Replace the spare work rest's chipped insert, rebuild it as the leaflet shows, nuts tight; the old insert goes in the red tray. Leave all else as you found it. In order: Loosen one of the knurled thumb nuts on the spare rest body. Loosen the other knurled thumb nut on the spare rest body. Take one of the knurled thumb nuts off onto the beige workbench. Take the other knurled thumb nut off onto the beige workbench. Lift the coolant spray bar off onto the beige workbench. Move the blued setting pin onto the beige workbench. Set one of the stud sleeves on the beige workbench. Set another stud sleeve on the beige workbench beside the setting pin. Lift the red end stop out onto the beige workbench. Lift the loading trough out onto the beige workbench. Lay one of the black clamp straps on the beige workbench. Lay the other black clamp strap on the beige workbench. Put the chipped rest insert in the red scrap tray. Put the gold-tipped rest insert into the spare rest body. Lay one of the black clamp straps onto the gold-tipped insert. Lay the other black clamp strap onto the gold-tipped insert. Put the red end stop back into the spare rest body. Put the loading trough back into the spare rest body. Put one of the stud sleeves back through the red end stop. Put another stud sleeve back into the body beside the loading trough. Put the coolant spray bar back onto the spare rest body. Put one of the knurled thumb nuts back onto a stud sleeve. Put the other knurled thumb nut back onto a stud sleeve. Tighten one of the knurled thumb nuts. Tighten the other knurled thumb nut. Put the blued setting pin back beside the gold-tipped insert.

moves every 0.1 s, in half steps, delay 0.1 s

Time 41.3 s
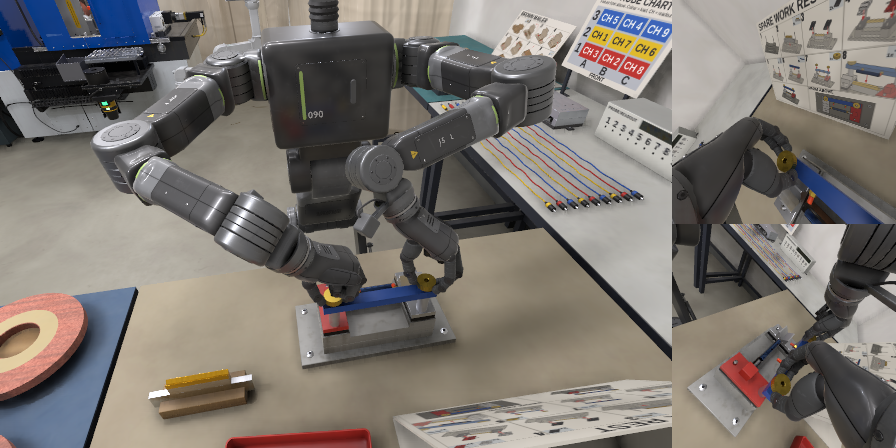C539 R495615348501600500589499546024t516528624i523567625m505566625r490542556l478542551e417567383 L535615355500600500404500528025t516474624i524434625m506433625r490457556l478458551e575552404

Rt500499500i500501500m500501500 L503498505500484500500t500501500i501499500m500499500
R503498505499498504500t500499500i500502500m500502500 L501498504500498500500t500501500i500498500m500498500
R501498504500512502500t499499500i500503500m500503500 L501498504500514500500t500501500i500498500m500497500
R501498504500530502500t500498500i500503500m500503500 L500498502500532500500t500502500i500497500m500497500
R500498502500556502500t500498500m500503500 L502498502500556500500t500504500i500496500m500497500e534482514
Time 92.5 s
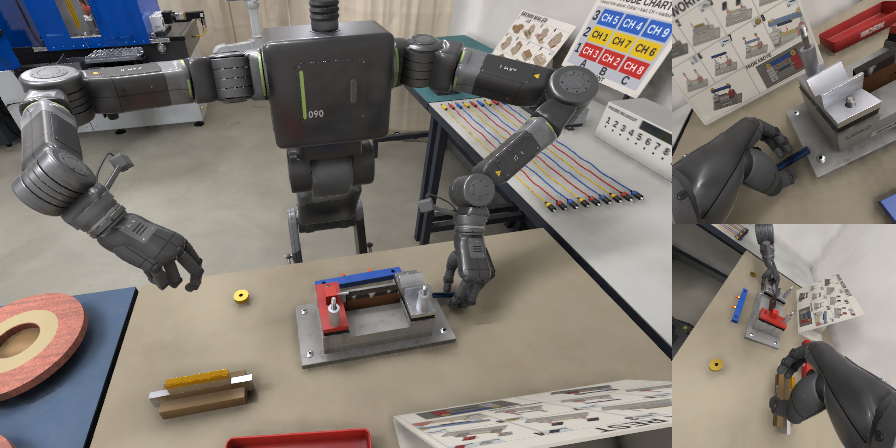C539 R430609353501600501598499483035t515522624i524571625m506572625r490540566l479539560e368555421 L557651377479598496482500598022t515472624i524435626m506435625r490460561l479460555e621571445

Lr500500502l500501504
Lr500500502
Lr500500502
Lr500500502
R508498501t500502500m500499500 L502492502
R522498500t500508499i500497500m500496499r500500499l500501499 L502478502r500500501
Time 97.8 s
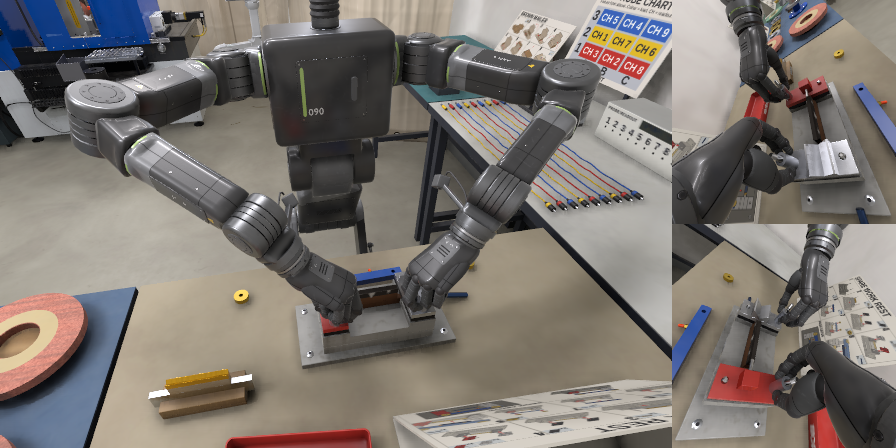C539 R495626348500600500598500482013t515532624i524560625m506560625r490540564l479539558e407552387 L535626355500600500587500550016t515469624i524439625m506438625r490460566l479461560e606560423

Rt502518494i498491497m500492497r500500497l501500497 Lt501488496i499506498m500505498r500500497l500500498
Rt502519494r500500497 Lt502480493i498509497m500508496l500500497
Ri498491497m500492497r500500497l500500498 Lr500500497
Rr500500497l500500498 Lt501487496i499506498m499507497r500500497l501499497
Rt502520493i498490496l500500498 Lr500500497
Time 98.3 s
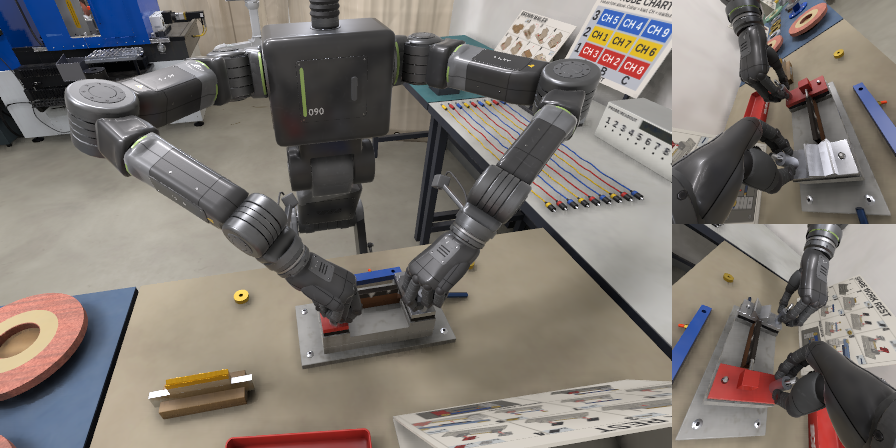C539 R495626348500600500598500482012t515533624i524559625m506560625r490540560l479539554e407552387 L535626355500600500587500550012t515467624i523440625m507439625r490460563l479461557e606560423

Rm500491496r500501498l500501498 Lr500500497l501499498
Lm500506498r500500497l500500498
hold
Rr499501499l500501499 Lr500499497l500500498
R500494502 L500494502
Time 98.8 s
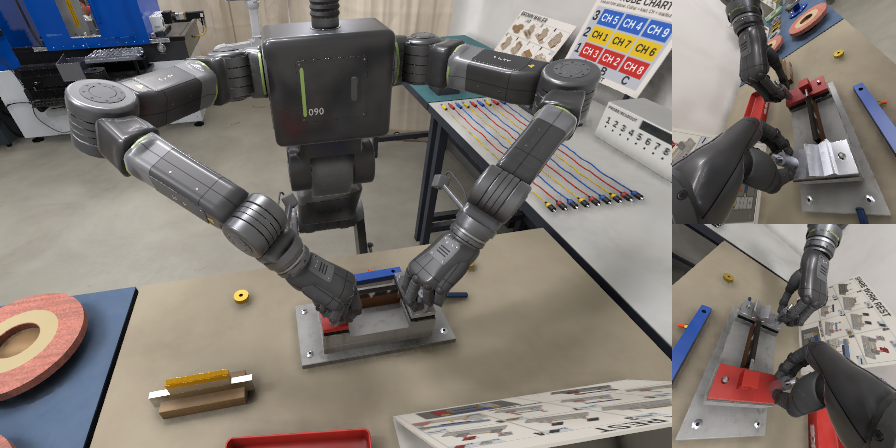C539 R495626348500600500598500482012t515533624i523559625m507560625r490541558l479540552e407552387 L535626355500600500587500550012t515467624i524441625m506439625r490460559l479460553e606560423

R500490502 L500490502
R500484502r500501499l500501499 L500484502r499499499l500499499
R500478502 L500478502
R500472502 L500472502
R500468502 L498468502r500498499l500499499
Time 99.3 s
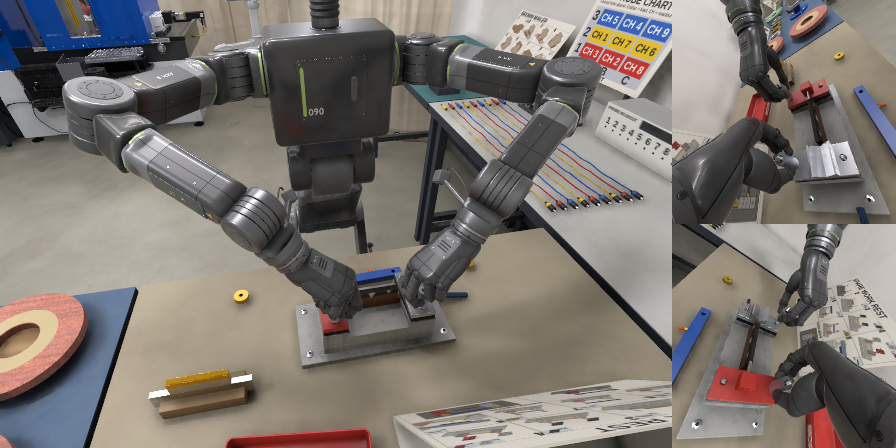C539 R495623348500600500598500482012t515533624i523559625m507560625r490542556l478542551e407551387 L535623355500600500587500550012t515467624i524441625m506439625r490459557l478459552e606559423

R500468502 L500468502
R500470502 L500470502
R500478502 L500476502
R500488502
hold
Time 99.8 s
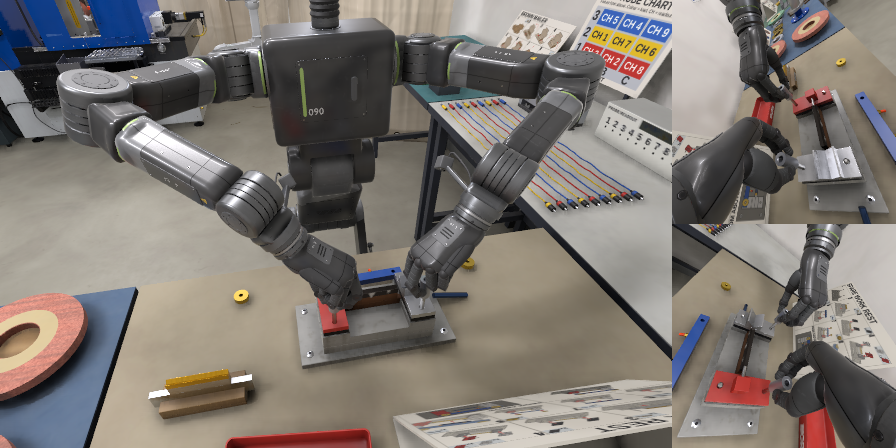C539 R495617348500600499598500482012t515533624i523559625m507560625r490542556l478542551e406548388 L535617355500600500587500550012t515467624i524441625m506439625r490457556l478458551e607557424

hold
R500482502 L500484502
R499466504e499480504 L499466504
R499450504498500500500 L499448504498500500500
R497448506 L501446506496500501500e503470507
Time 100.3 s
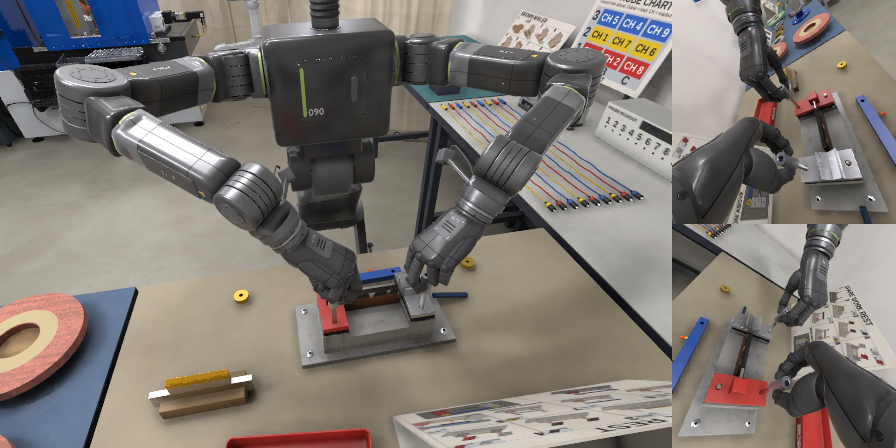C539 R495613348500600499598500482012t515533624i523559625m507560625r490542556l478542551e406546388 L535613355500600500587500550012t515467624i524441625m506439625r490457556l478458551e607555424

R481464507498500500500 L514464513e513478517
R459492511 L533490522e524498527
R430526516 L558524539
R409554522500500500500 L578552552
R394566526e419536547 L591566561
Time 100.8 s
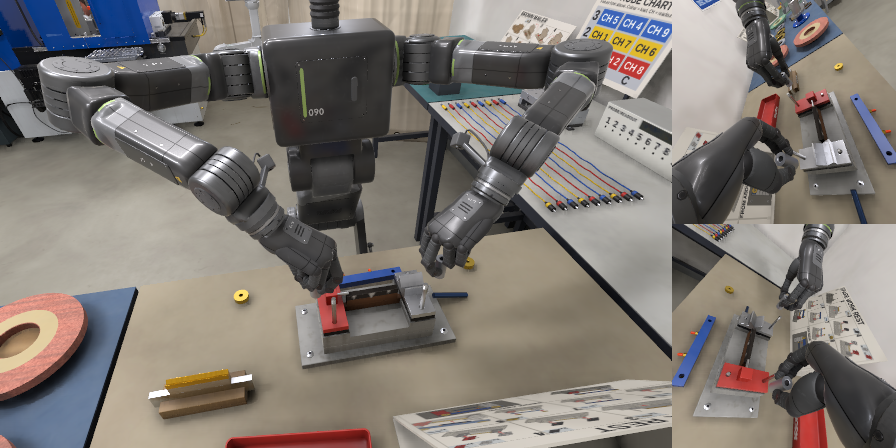C539 R485611350500600498598500482012t515533624i523559625m507560625r490542556l478542551e399544392 L543610361500600498587501550012t515467624i524441625m506439625r490457556l478458551e612553430

R388568527e422540551 L596570564
R386570526e425542558 L596570564
R388572525e433542559 L596572564
R388572525e441540559 L597572562
R392568524e451534558 L593568559
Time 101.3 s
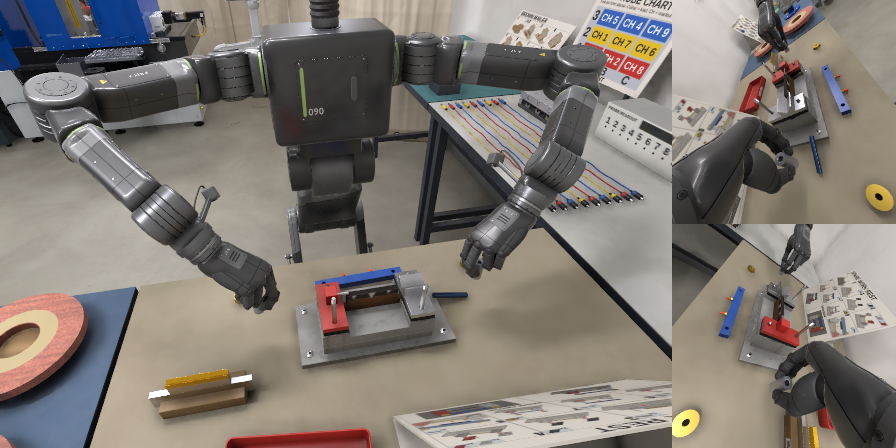C539 R457629357501600498598499482012t515533624i523559625m507560625r490542556l478542551e379555406 L568629376500600498587501550012t515467624i524441625m506439625r490457556l478458551e625562451

R409572520e463528546 L578570550
R436568515 L557568536
R466552508 L531552520
R487536502 L511536506
R498522500 L500522500t500486496i499506498m500507497
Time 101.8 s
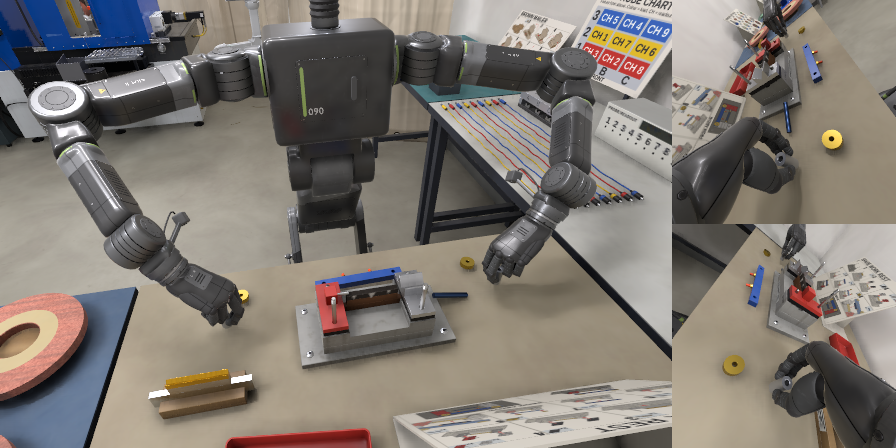C539 R440645361500600498598499482012t515533624i523559625m507560625r490542556l478542551e371562416 L583645386499600498587501550012t515467624i524441625m506439625r490457556l478458551e628567463

R500518502t501515495i499493498m499493497r500501500 L498518500t500490497i499504499m500505498
R500510502t500505498i500498499m500498499 L500510502t500497499i500501499m500502499
Rt500499500i500501500m500501500r500499500 Lt501501500i500499500m500499500
Rt500499500i500501500r500499500 Lt501501500i500499500m500499500
Rt500498500i500502500m500502500 L500498502t500502500i500498500m500498500
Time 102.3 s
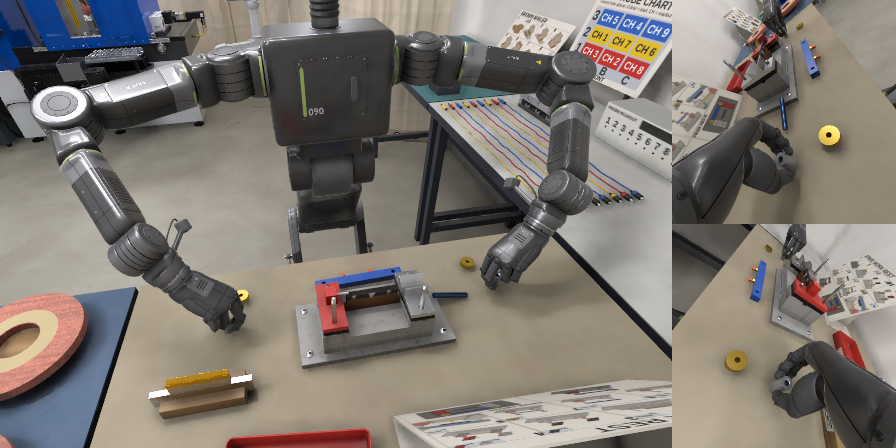C539 R440649360500600498598499482015t515531624i524561625m507561625r490542556l478542551e372564415 L583648385500600498587501550015t515469624i524439625m506438625r490457556l478458551e628568462

Rt500498500i500502500m500502500 Lt500502500i500498500m500498500
Rt500495500i499506500m500506500r500500501l500499501 Lt500506500i500494500m500494500r500501501l500501501
Rt500493500i500508500m500508500r500498503l501497503 Lt500506500i500493500m500494500r500501502
Rt500495500r500499506l500499504 Lt500505500i500494500m500495500r500502506l501502505
Rr500499504l500499503 Lr500501504l501501504
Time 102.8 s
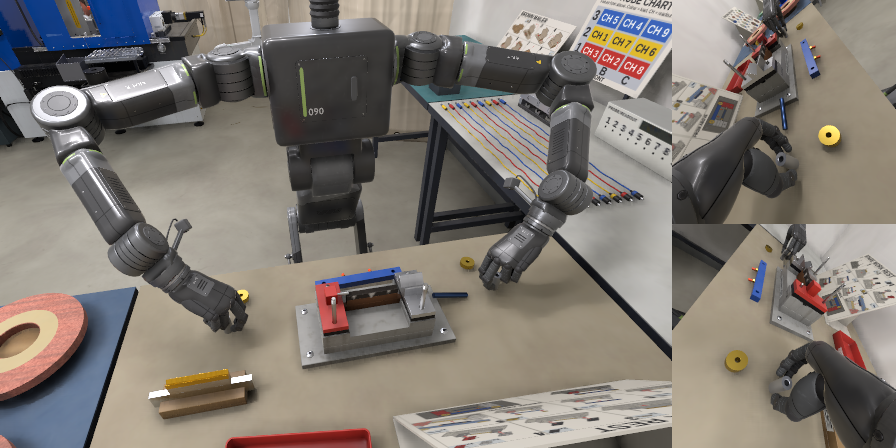C539 R440649360500600498598499482028t515525624i524568625m507568625r490540558l478540553e372564415 L583648385500600498587501550028t515475624i524432625m506431625r490458557l478459552e628568462

Rr500500503l501499505 Lr500502504l501502504
Rr500500502l501499504 Li500499500r500502503l501502503
Rr500500502l501500504 Lr500501503
Rr500500502l500500502 Ll500500502
Rr500500502 Lr500500502
Rr500500502 Lr500499502
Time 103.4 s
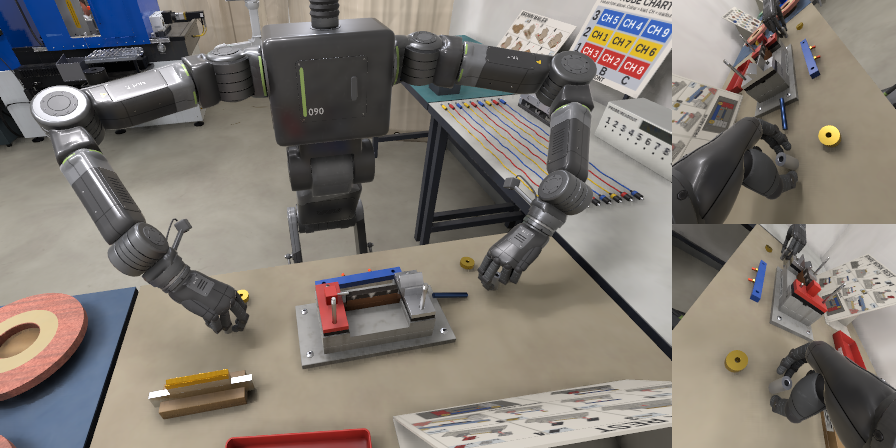C539 R440649360500600498598499482032t515524624i524570625m507570625r490540564l479539559e372564415 L583648385500600498587501550031t515476624i524430625m506430625r490461564l479462558e628568462

R500488502 L500488502l500499501
R500472502 L500472502
R500446500 L500446502
R502416502 L500418500
R502410502e486470520 L500410502e505470515
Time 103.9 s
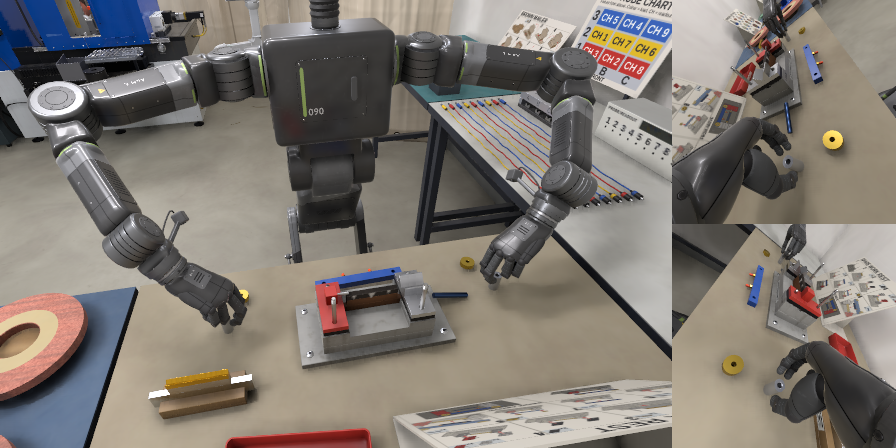C539 R440641360500600498598499482032t515524624i524570625m507570625r490540566l479539559e371562416 L583641385500600498587501550032t515476624i524430625m506430625r490460566l479461559e628567464

R500428502e491478517 L500430502
R500458502e499486508 L500458502
L500482502
R500496500
hold
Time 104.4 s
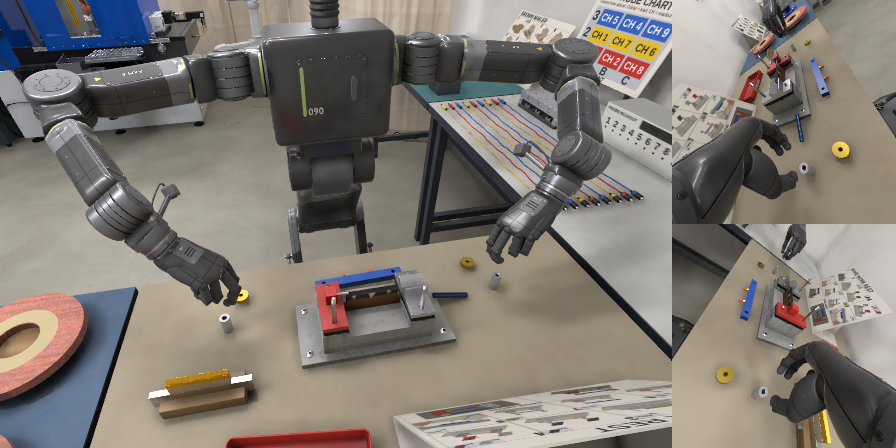C539 R440629361500600498598499482032t515524624i524570625m507570625r490540566l479539559e368558420 L583628386500600498587501550032t515476624i524430625m506430625r490460566l479461559e629562467

R500498500
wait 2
Lt500502501i500498501m500499500
Lt500509502i500489502m500494501r500501505l501500501
Lt500521502i499479502m500482502r499499525l501502514
Lt500529499i497471499m499472501r496473550l499490538
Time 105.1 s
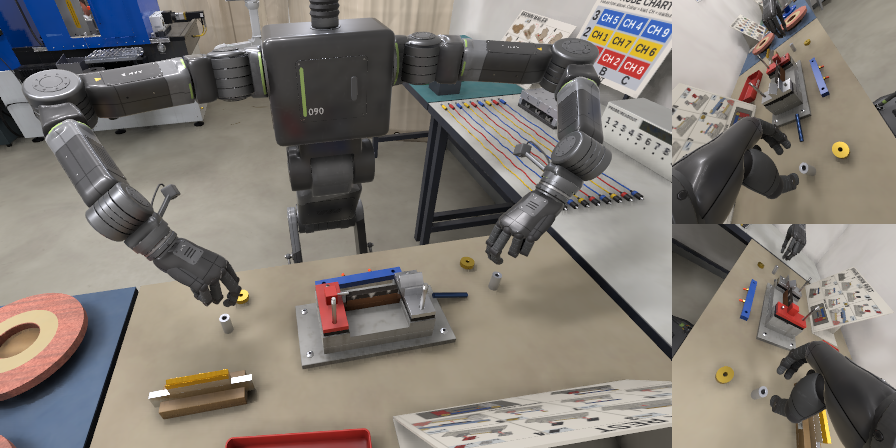C539 R440629360500600498598499482032t515524624i524570625m507570625r490540566l479539559e369558419 L583629386500600498587501550043t515482626i524423627m506426626r490461570l479461560e629562467

Lt500526497m498472499r497443548l495458546
Li498487497m498481498r499442528l492434525
Lr501465507l494450505
Li500497499r501484498l499477495
Lr500491498l500494498
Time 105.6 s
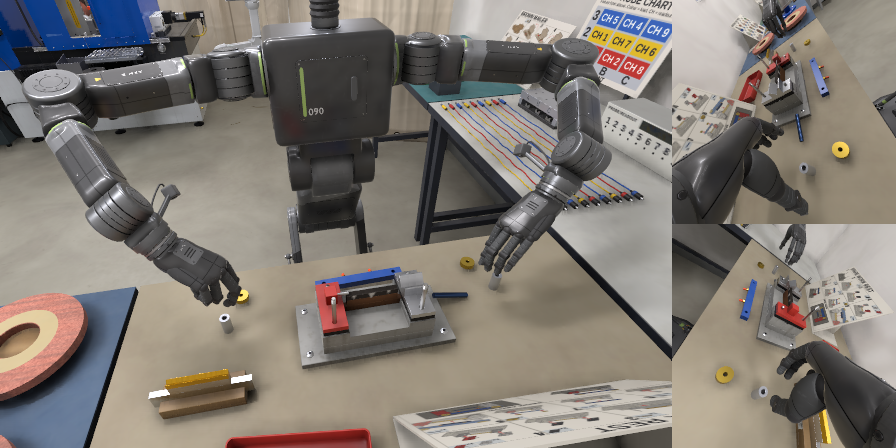C539 R440629360500600498598499482032t515524624i524570625m507570625r490540566l479539559e369558419 L583629386500600498587501550096t515511623i521395624m504394625r488401624l472401605e629562467

Rt500499500i500502500 Ll500496498
Rt500491502i500511502m500506501r500499505l500500501
Rt500479502i499519502m499517502r499502527l501498514 Ll500498499
Rt500470499i498528499m498528501r497527550l499510538
Rt500474497i497524497m498528499r496561548l495542546
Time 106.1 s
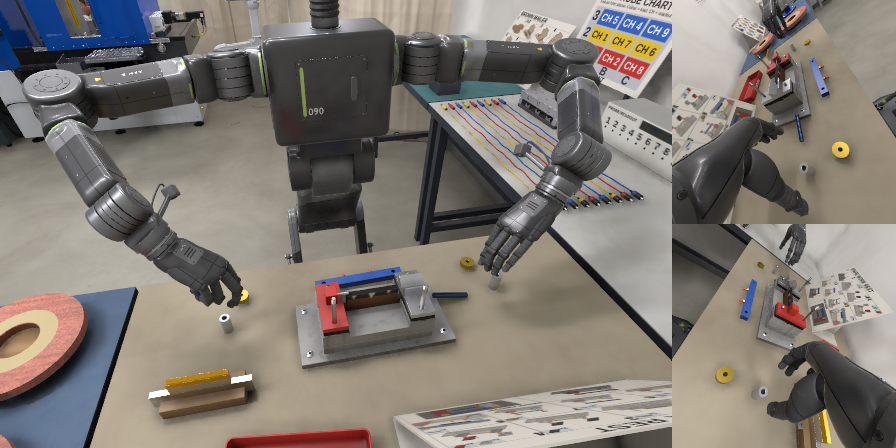C539 R440629360500600498598499482060t515509626i523586627m506582627r490539584l479537569e369558419 L583629386500600498587501550096t515512623i521394624m504393625r488393622l472396603e629562467

Rm498519498r499559526l492565526
Rr500534505l492553504
Rr501514498l499524495
Ri500501500r500508499l501506497
Rl501503498
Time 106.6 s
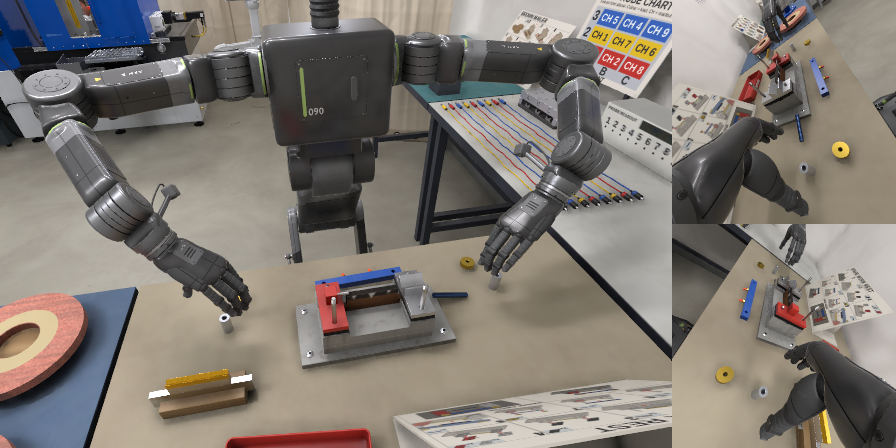C539 R440629360500600498598499482096t515488623i521605624m504606625r488603622l472601604e369558419 L583629386500600498587501550096t515512623i521394624m504393625r488393622l472396602e629562467

R500490502t500505501i500490501m500494500r500493500l500497501 L498490500t500495501i500505501m500506500r500505500l500504502
R502476502t500510501i500488501m500489500r500488500l500493504 L498476500t500490501i500511501m500511500r500511500l500508504
R516454499500496500500t500514501i500489500m500488500r500489500 L483454493500504500500t500487501i500512501m500512500r500511500
R543434497500492500500t500513500i500489500m500488500r500489500l500493503 L460434483500508500500t500487500i500512500m500512500r500511500l500505503
R576434493500486500500t500512500i500489500m500488500r500488500l500493503 L431434467500514500500t500488500i500511500m500512500r500511500l500506503
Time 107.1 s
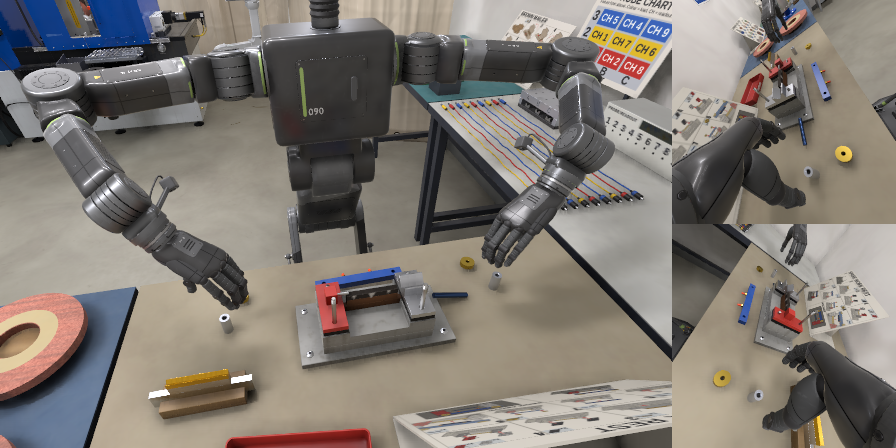C539 R442623360500600498599499483078t515500624i521593625m504594625r488594622l472596607e368557420 L581622385500600498588501548080t515500624i521406626m504405625r488405622l472403606e629561466

R603452490500480500500t500505500i500494500m500490500r500495500l500492502e555472431 L406452455500520500500t500497500i500499500m500503500r500507500l501508503e475484414
R620472487502478500500t500505500i500496500m500495500r500495500l501492501e574474416 L392472446502522498500t500493500i500503500m500502500r500507500l501510502e464484394
R628478486502476500500m500501500e586478414 L386478443502522498500t500498500m500502500r500501500l500502501e452484390
R628480488502476500500t501510500i500494500m500499500e594484419 L384480445502524500500t500496500i500503500m500505500r500503500l500503500e442490392
R625480492500476500500t501500500i500499500m500499500e600486426 L385480447500524500500t501500500m500501500l500502500e433490395
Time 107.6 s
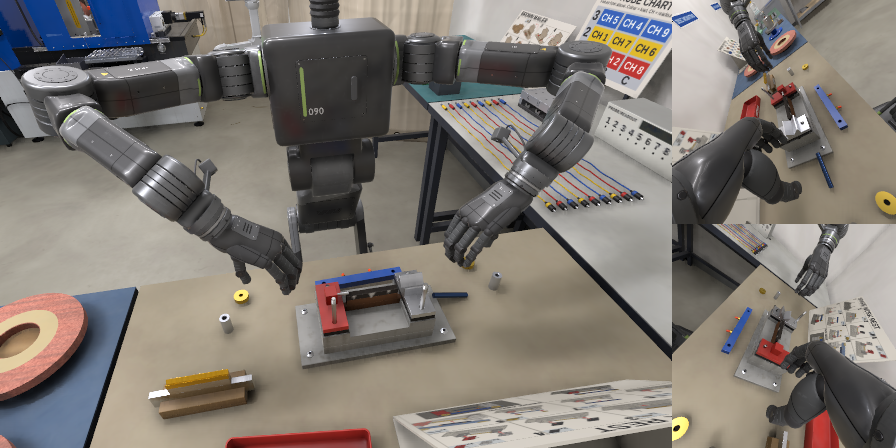C539 R470613357500600499600500502058t515510624i521583625m504585625r488583622l473584609e383550402 L556613372500600500595500533061t515490624i521414626m504414625r488415622l472412609e622557445

R615494494500480500500t500507500i500496500m500496500 L394496455500522500500t501491500i500504500m500502500l500504500
R596524497500482500500t500497500i500502500m500499500 L411524464500518500500t500499500i500501500m500502500l499495499
R565544497500488500500 L439544475500512500500t500497500i500501500l499497498
R531544499 L470544487t499503500i500501500l500498499
R508530501 L492530499
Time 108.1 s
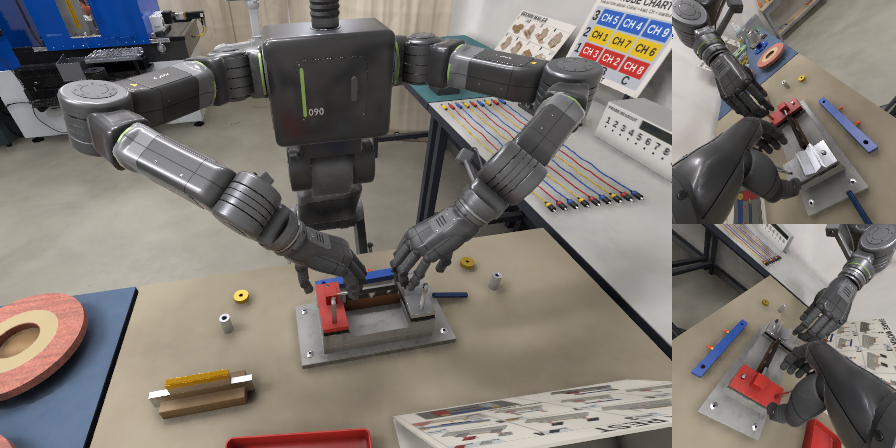C539 R494617355499600500599501517054t515512624i521582625m504582625r488583622l473584609e405552388 L534617362501600501599499517055t515486624i521416626m504417625r488417622l473416611e607559424

L499514504498500502500l499498498
L499500504
Lt500501500
hold
R500500500
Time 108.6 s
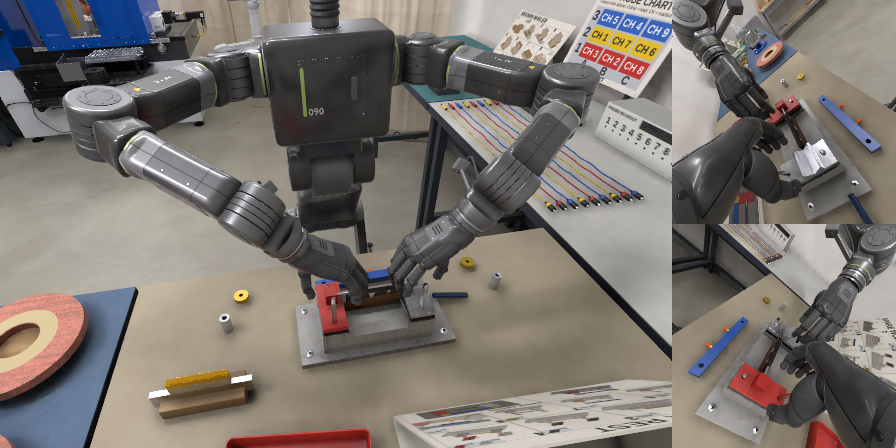C539 R494620355499600500599501517056t515512624i521582625m504582625r488583622l473584609e406554387 L534620362500600500599500517056t515488625i521417626m504417625r488417622l472416609e606562423

hold
R500508502 L500508502
R500524502500498498500 L500524502
R500538502e506522499 L500538500e496514497
R500546502e507520495 L500544500e493516495
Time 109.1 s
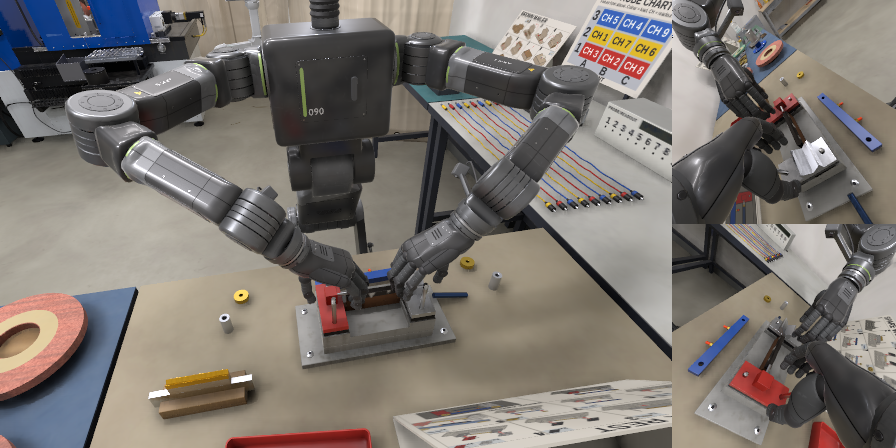C539 R494624355500600500599500517056t515512624i521582625m504582625r488583622l473584609e407556387 L534624362500600500599500517056t515488625i521417626m504417625r488417622l472415609e606563423

R500542500 L500542500
R500536502 L500536502
R500526502 L500526502
hold
hold
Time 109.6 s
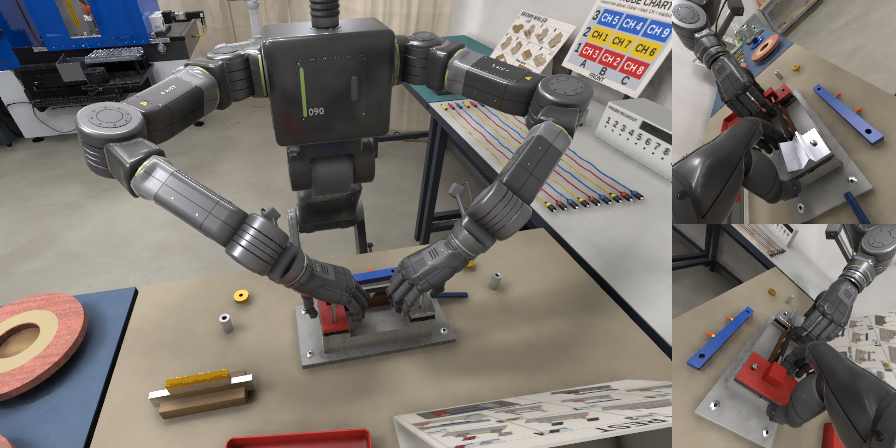C539 R494633355500600500598500517056t515512624i521582625m504582625r488583622l473584609e408561386 L534633362500600500599500517056t515488625i521417626m504417625r488417622l472415609e604567422

hold
Rt500506500i500494500m500494500r500494500l500494500 Lt500495500i500505500m500506500r500505500l500507500
Rt500511500i500489500m500489500r500489500l500488500 Lt500489500i500511500m500511500r500511500l500512500
Rt500512500i500488500m500488500r500488500l500488500 Lt500488500i500512500m500512500r500512500l500512500
Rt500503500i500499500m500500499r500495500l500496500 Lt500499500i500501500m500501500r500507500l500504500
Rt501520495i500492498m500498498r500497499 Lt501484496i500507498m500503498r500503499
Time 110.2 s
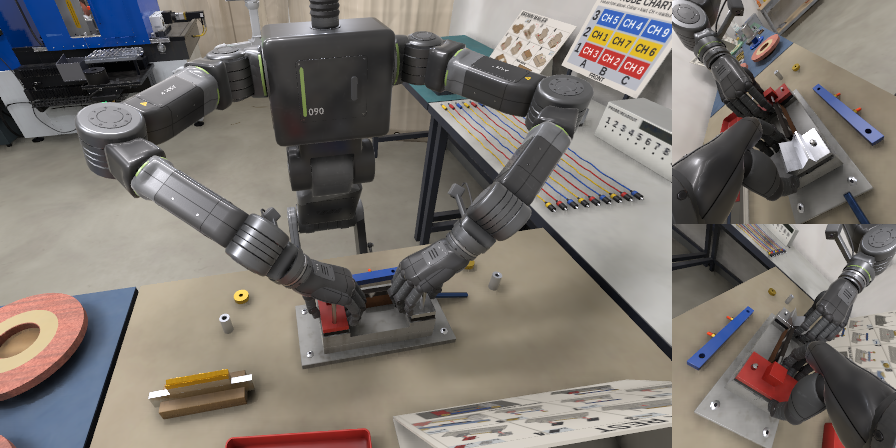C539 R494633355500600500598500517042t515517625i521574626m504574626r488574622l473574609e408561386 L534633362500600500599500517043t515483625i521425626m504425626r488425622l472426609e604567422

Rt503536488i500484495m500494497r500495499 Lt503467490i500515496m500507497r500505499
Rt504543483i500478494m500489497r500493498 Lt504456483i499522494m500511496r500507498
Lt504458484r500507498
Rt504543483i499475493m501486497l500497500 Lt504456482i499525493m501515496l500503500
hold
Lr501506499
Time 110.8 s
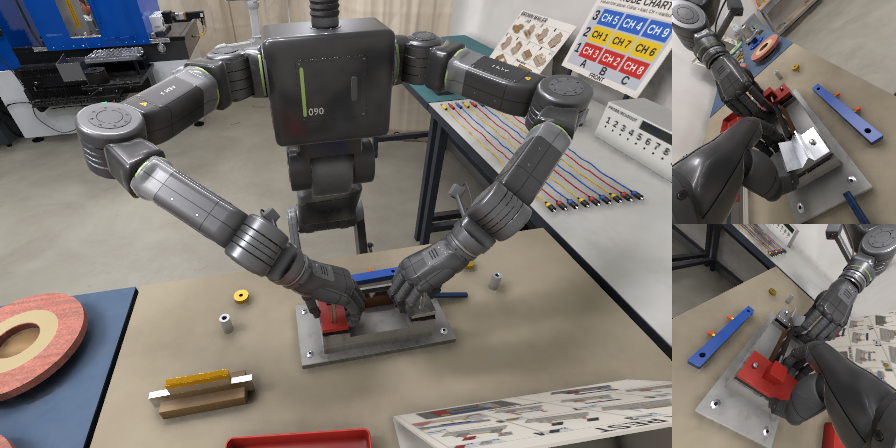C539 R494633355500600500598500518040t516520624i521574625m504575625r487574622l473573609e408561386 L534633362500600500599500517040t515480624i520426625m504425625r487425622l472427609e605567422

Rt503543483m500488497 Lm500514496
Rt503541484i499477494r501494499 Lt504458483i500524493
Rt503540485i500478494m500489497 Lt503460485i500522494m500513496
R500492502502498500500t503539486 L500492502502502500500t503461486
R500488502504494501500t503538486i500479495 L500486502504506501500t503462487i500521495m501512497
R500480502 L500480502t503463487
R500472502502498500500t501536487i499480495m501490497r500495499 L500472502502504500500r500505499
